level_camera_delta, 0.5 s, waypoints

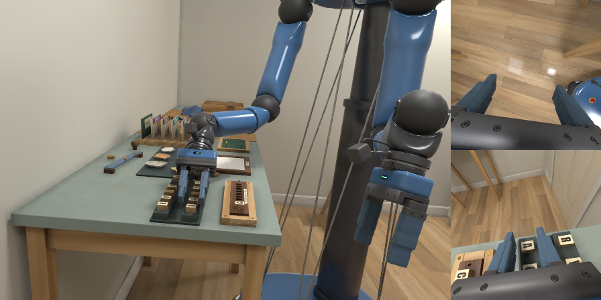R -56 290 689, -3 57 -82, -100 0 3, 36. L 266 263 473, -23 95 -23, -5 23 97, 94. Base. Camera 348, 2 25 97, 100 -7 0

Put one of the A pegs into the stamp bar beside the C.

R500515500500500500500 L500500500500500500500 B500501500
